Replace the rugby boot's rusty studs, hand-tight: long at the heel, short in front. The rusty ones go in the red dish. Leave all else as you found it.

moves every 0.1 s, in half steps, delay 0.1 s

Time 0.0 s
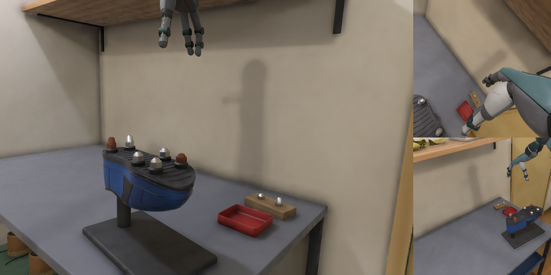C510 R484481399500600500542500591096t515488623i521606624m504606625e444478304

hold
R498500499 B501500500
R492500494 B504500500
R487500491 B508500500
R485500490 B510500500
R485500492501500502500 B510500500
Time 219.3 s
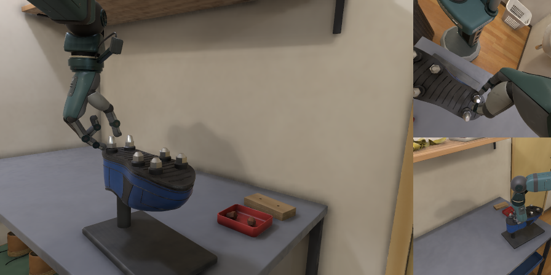C510 R448529397548580537436560452013t515527624i515566626m506544572e442467305

R500500500m500500502
hold
R500500500500502500500t500504500i500495500
R500498500500512500500
R501498502500522500500t500504500i500495500
R501502502500518500500t500499500i500498499
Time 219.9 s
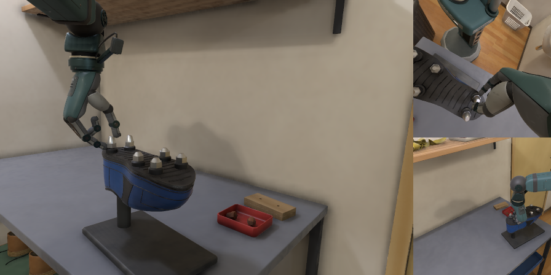C510 R448529397549580535435560453009t515530624i516563626m506544574e442468306

R501504502t502513496i503484495m500500499
Rt502512497i502487496m500500497
R501502502500508500500
R502502506500546500500t501511497i501490497m500500497
R499502511500588500500t501512496i501489496m500500497
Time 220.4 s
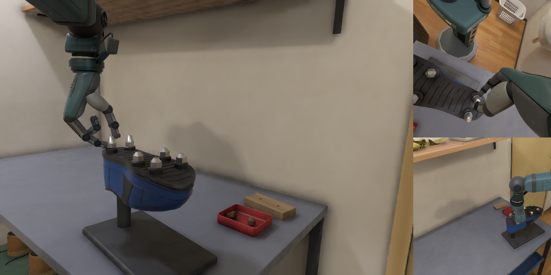C510 R448529397552580530431560460007t515531624i516560625m506544572e442468307

R500502515500612500500t503513496i502488496
R504502515500618500500m500500498
R508502514500620500500i502488496
R510502514502622499500m500500499
R513502511502624499500
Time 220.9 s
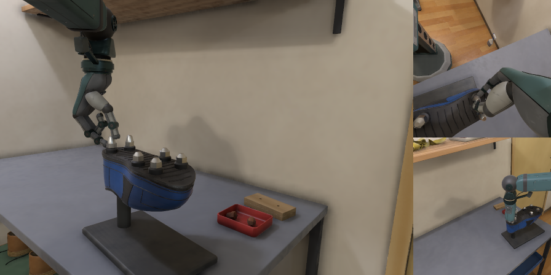C510 R448529398555580476427560531006t514531624i517560625m506544568e443473316

R516502506500624500500
R518502504500624500500
R518502499500616500500
R512502497500576500500
R505502497500530500500
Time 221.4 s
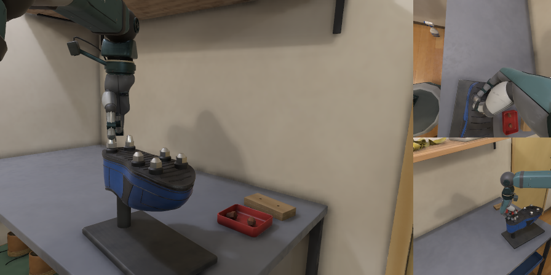C510 R450529399504580440494560580006t514531624i516561625m506544568e447475319

R501502496500506500500
R501502496t504513496m500500499
Rt503510497i501491497
R501500496t501503499i500497499m500500501
R499496496500492500500t500499500i500501500m500500501
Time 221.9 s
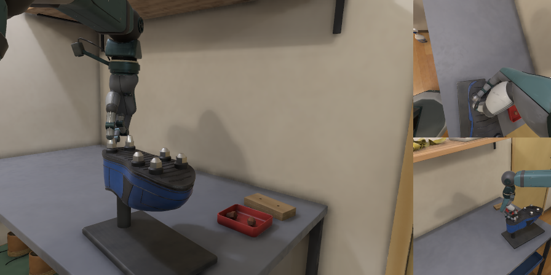C510 R450529399496580440505560580007t515531624i516561625m506544567e447475318

R495496497500456500500t500497500i500502500
R489498499500416500500
R485500498500396500500t500499500
R484500494500392500500
R489500489500392500500
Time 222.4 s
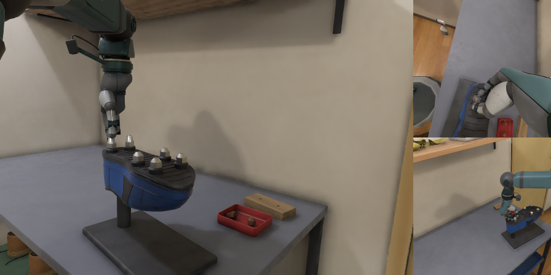C510 R449529399525580446467560573011t514529624i516564625m506544568e445475319

R491500488500392500500
R492500486498394501500t500499500i499502500m500500502
R494498485498394501500
R498498486500394500500m500500502
R503500487500396500500m500500502
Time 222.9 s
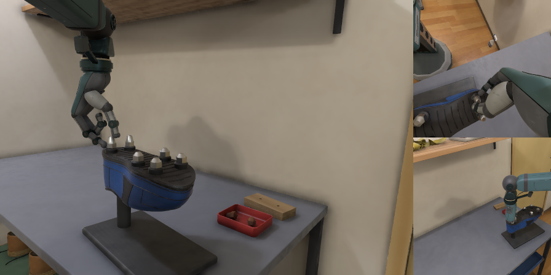C510 R448529398559580490421560513012t514528624i515565625m506544570e442472314

R505502486500400500500t501499501m500500502
R507502488500408500500m500500502
R504500493500440500500m500500502
Rm500500502
hold
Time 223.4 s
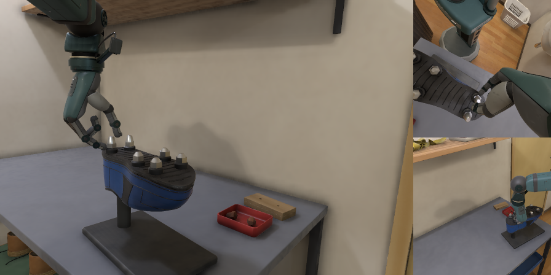C510 R448529396548580536436560453013t515527625i515566625m506544573e442467305

hold
R500502500500510500500t500506500i500496500
R501502502498516501500
R501502504498512501500t500505500i500495500
R501502502500512500500t501507498i501494498
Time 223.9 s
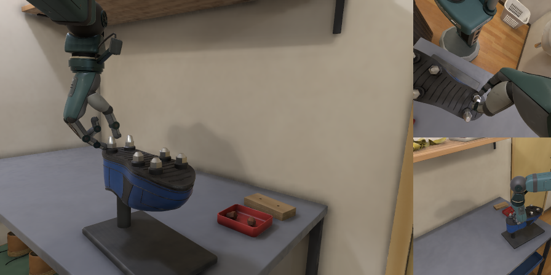C510 R448529397550580534434560455009t515530625i515564625m506544574e442468306

R500502506500540500500t502519493i503482493m500500497
R499502511500574500500t503529488i505474488
R497502513500594500500m500500497
R499502513502600499500t504530487i505474488m500500497
R504502514500600500500t505531486i505473487m500500497
